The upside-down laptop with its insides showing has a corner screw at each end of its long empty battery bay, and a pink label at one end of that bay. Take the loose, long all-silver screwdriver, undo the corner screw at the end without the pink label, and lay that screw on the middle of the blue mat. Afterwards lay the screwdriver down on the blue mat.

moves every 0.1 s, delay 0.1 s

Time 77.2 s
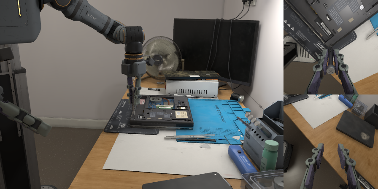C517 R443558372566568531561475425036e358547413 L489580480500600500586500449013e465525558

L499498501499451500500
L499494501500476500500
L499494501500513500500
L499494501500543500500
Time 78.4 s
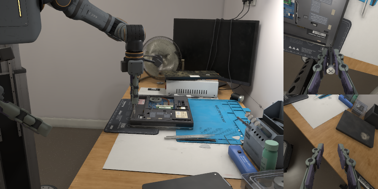C517 R444558372566568531561475425036e358547413 L489578480500600500503500400013e467522559

L498498501500572500500
L499499501500572500500
L499499501500572500500
L499499501500572500500
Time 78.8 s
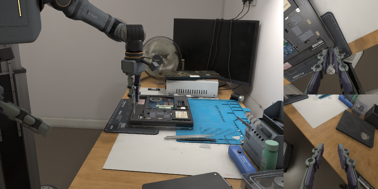C517 R444558372566568531561475425036e358547413 L489578480499600500428500431013e466523558

L498498501500572500500
L498498501499572499500
L499498501499573500500
L499499502500573500500
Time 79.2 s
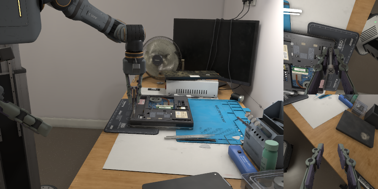C517 R444558372566568531561475425036e358547413 L489578480499600500400499497013e466523558

L499499501500572500500
L499499501500572499500
L499498501500572499500
L499498501500572500500
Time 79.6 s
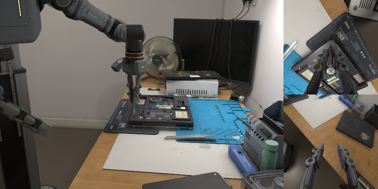C517 R444558372566568531561475425036e358547413 L489578481500600500439500579013e467523559

L499499501500572500500
L499499501500572500500
L499499501500572500500
L498498501500572500500
